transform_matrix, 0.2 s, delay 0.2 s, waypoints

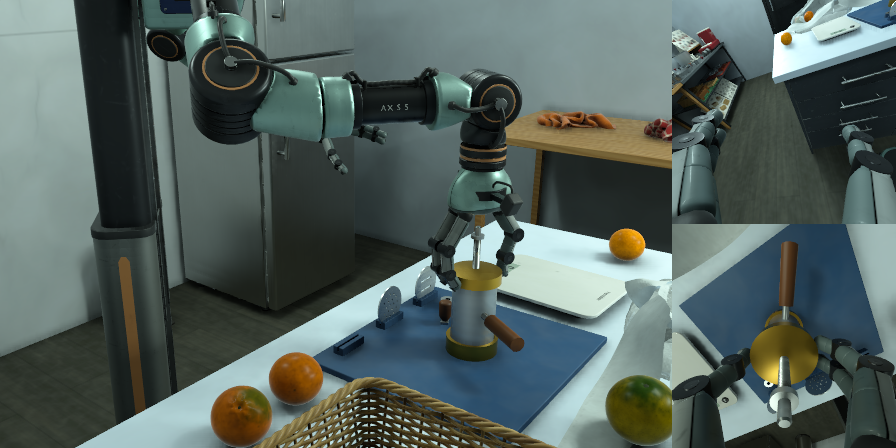R 408 -477 129, 0 0 -100, -96 -26 0, 66, tips 0 -43 145, 12 40 146, -12 41 146. L 393 300 114, 68 -58 -44, -73 -58 -36, 126, tips 0 75 145, 12 -74 147, -12 -74 147. Base. Camera 91 -1343 510, 14 94 -33, 99 -15 -1
right matrix: 0.264 -0.965 -0.001 0.408 -0.965 -0.264 -0.002 -0.477 0.002 0.002 -1.000 0.129; gripper: 0.066; thumb: 0.000 -0.043 0.145; index: 0.012 0.040 0.146; middle: -0.012 0.041 0.146
left matrix: 0.045 -0.732 0.680 0.393 -0.569 -0.578 -0.585 0.300 0.821 -0.361 -0.443 0.114; gripper: 0.126; thumb: 0.000 0.075 0.145; index: 0.012 -0.074 0.147; middle: -0.012 -0.074 0.147
base: 0.000 0.000 0.000

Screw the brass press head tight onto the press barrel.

right matrix: 0.272 -0.962 -0.002 0.408 -0.962 -0.272 0.002 -0.476 -0.002 0.002 -1.000 0.129; gripper: 0.076; thumb: 0.000 -0.047 0.145; index: 0.012 0.046 0.146; middle: -0.012 0.046 0.146
left matrix: 0.044 -0.732 0.680 0.393 -0.568 -0.578 -0.585 0.301 0.822 -0.361 -0.441 0.114
